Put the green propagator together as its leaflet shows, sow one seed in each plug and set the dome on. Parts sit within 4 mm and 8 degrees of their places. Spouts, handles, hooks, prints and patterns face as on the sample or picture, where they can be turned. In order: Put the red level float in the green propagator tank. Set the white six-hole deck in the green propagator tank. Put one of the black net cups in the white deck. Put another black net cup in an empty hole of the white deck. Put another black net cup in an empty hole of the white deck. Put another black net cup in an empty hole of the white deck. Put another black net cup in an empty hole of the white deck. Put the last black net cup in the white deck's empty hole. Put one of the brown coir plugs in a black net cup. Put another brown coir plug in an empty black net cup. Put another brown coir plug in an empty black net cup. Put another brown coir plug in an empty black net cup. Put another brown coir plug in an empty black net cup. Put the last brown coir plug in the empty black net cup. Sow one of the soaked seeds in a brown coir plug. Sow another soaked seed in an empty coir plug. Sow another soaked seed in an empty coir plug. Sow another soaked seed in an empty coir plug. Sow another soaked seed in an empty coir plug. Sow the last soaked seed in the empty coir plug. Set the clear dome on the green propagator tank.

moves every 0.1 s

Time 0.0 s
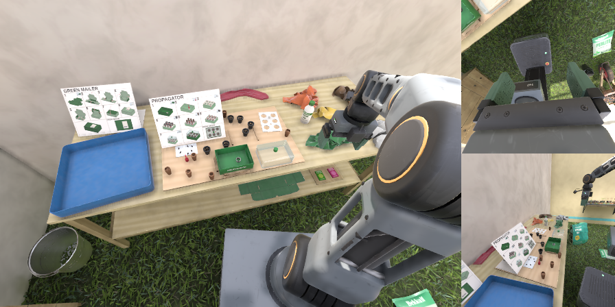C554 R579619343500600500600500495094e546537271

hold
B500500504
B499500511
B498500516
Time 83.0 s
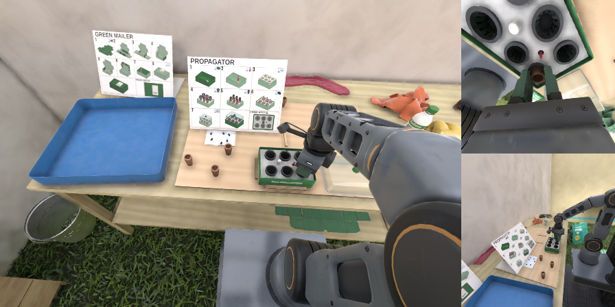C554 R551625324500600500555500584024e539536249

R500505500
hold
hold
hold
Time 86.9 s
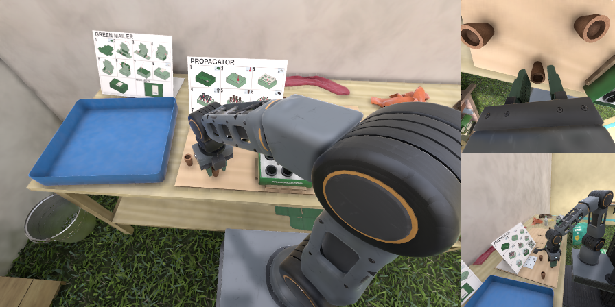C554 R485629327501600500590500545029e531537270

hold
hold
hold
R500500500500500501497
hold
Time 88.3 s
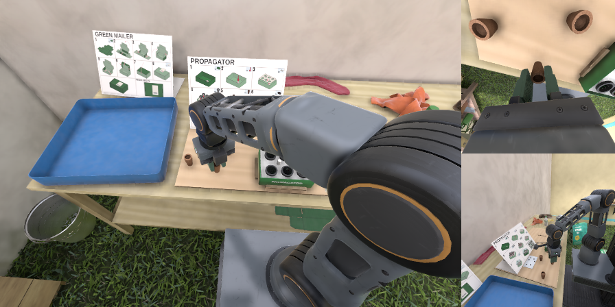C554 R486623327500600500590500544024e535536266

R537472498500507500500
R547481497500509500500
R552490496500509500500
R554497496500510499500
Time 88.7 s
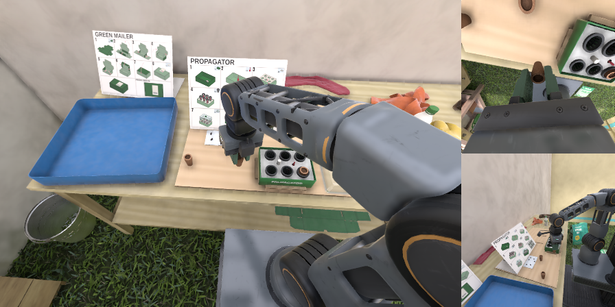C554 R506612326499600500595501532024e543535254

R554500497500510499500
R553501497499510499500
R550501497499509499500
R543502497500508499500
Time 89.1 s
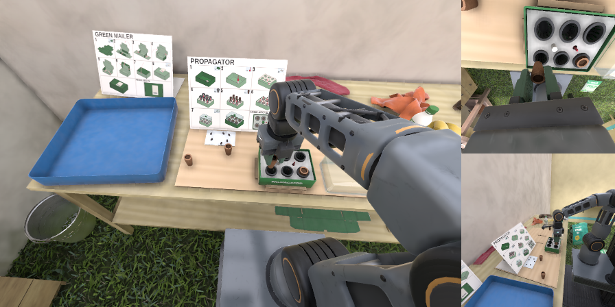C554 R528612325499600499598501518024e543536245

R535503498500507499500
R523505499500504499500
R512506500500502499500
R505504500
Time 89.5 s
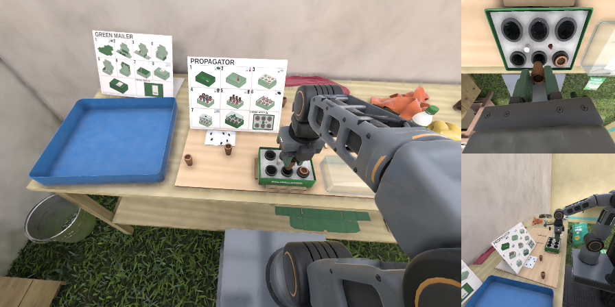C554 R539614324500600500599500511024e541537243

hold
hold
hold
hold
R500510501
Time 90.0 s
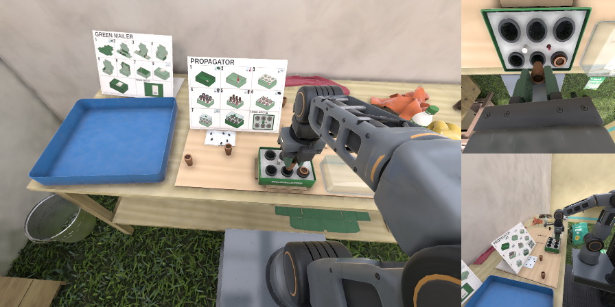C554 R539614324500600500599500511024e540537244

R500521501
R500524501
R500521500
R500516500
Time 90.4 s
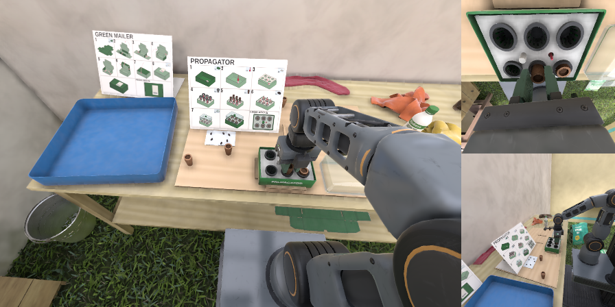C554 R539623324500600499599500511024e540536248

R500511500500500501508
R500506500
hold
hold
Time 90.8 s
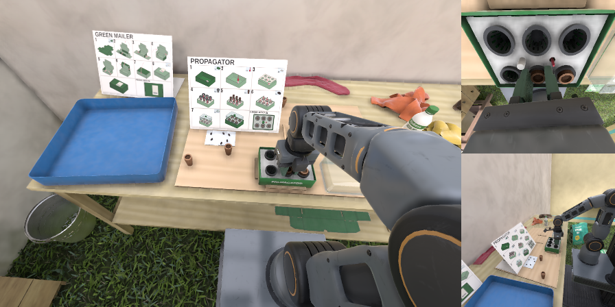C554 R539626324500600499599500511024e540536250

hold
hold
R500499500
R500494500
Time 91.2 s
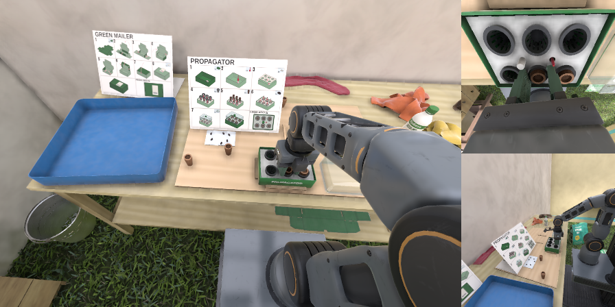C554 R539626324500600499599500511032e540536250

R499489501
R490487506500501500500
R478487512500502500504
R465490518500504500500
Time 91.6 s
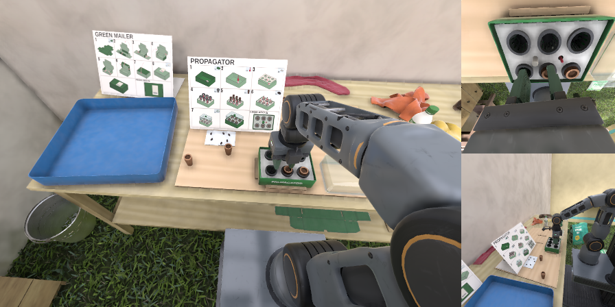C554 R533621328500600500600500509032e541536250

R457494523500505500500
R452498526500506500500
R452500527500506500500
R453501526500505500500
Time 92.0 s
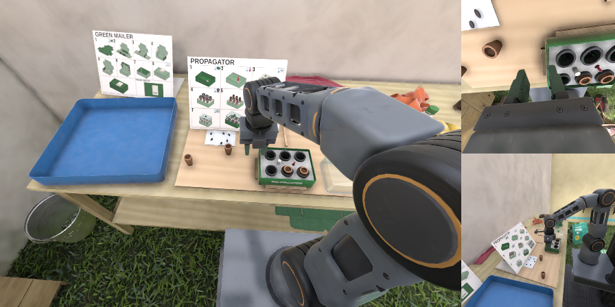C554 R512620339501600499600499500036e539536264

R455501524500505501500
R461501520501504501500
R469502517501503501500
R480505512500502501500
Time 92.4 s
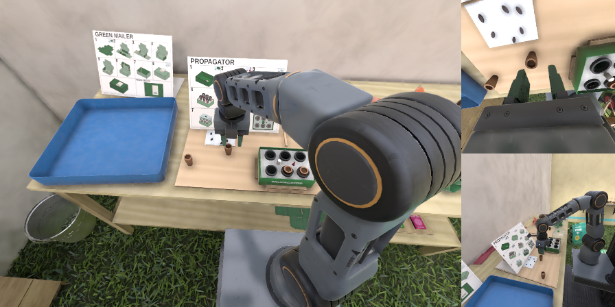C554 R498620347501600500600499495036e532538276

R489506506500502501500
R496504502
hold
hold
hold
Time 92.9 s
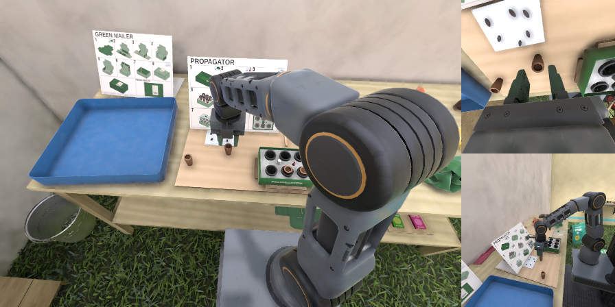C554 R495622348500600500600500493036e530539278

hold
R500506500500500500497
R500512500
R500514500
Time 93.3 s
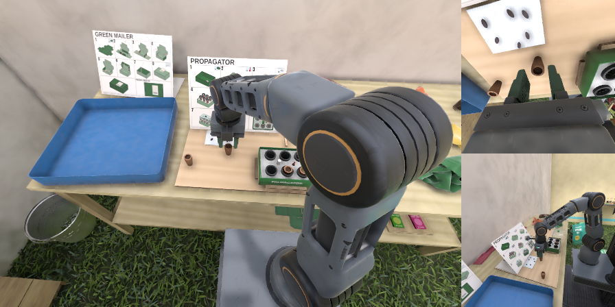C554 R495625348500600500600500493036e530539279

R500513500
R500510500
R500507501
hold
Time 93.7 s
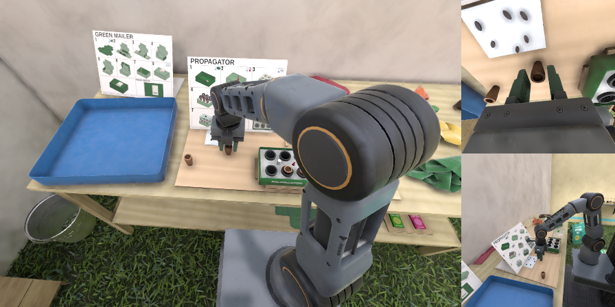C554 R495629348500600500600500493033e529539281

R500501500
R500500500500500500493
hold
hold
hold
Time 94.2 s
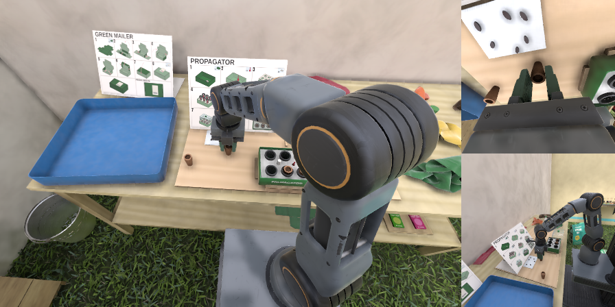C554 R495629348500600499600500493026e529540281

hold
hold
R500500500500500500497
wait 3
R500495499
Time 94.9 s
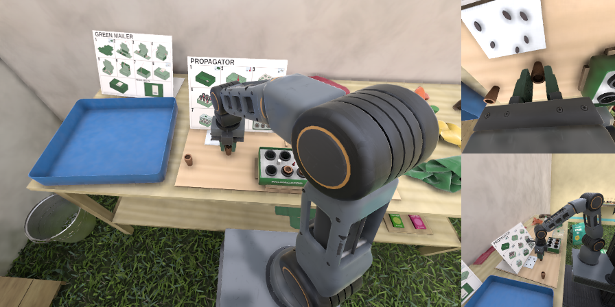C554 R495629348500600499600500493024e529540281

R501489499
R503479498
R506472496
R517469488
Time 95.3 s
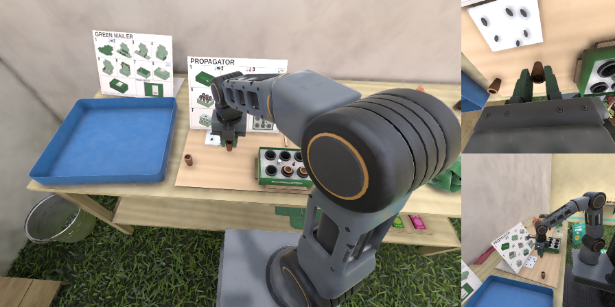C554 R496621347500600500600500493024e531538277

R528471480
R536480473
R540490471500500499500
R541497471
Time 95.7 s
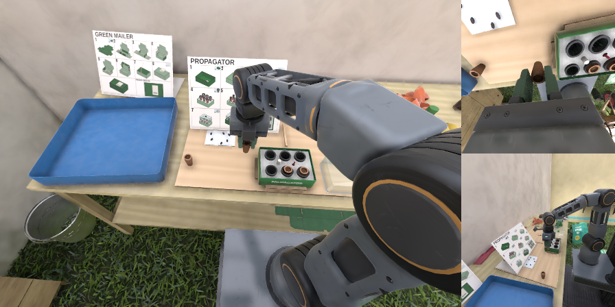C554 R511612337500600500600500493024e539535261

R539500472
R533502476
R526503481
R517505487
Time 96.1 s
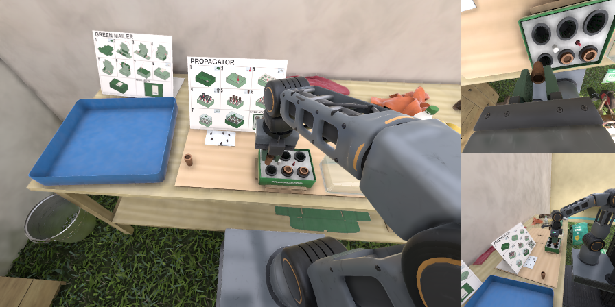C554 R524612328500600500600500493024e543536247

R509506493
R504504498
hold
hold
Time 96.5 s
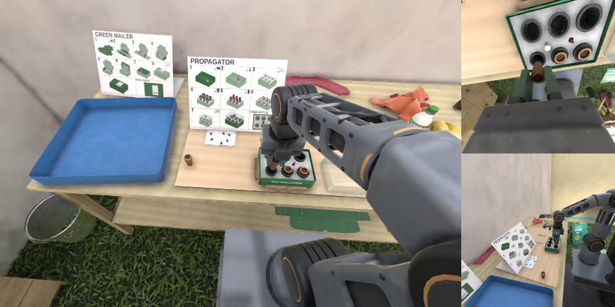C554 R528614325500600500600500493024e543536246

hold
hold
R500510501
R500520501
R500524501
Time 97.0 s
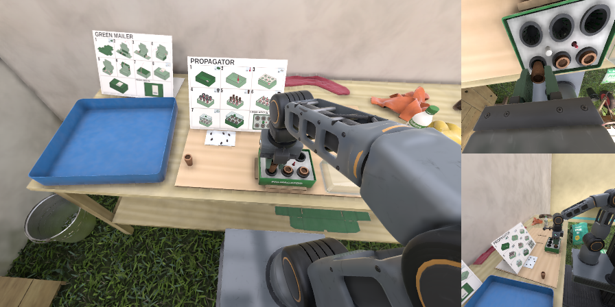C554 R528620325500600500600500493024e542536248

R500522500
R500517500
R500511500500499500508
R500506500
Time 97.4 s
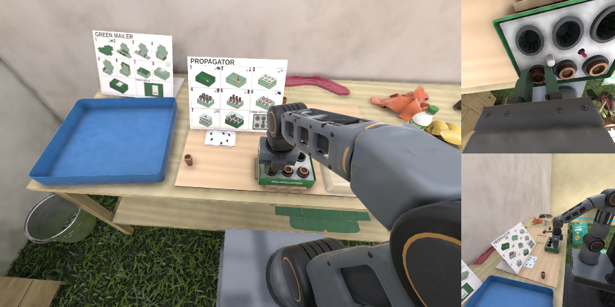C554 R528626325500600500600500494024e542536252

hold
hold
R500499500
R500494500
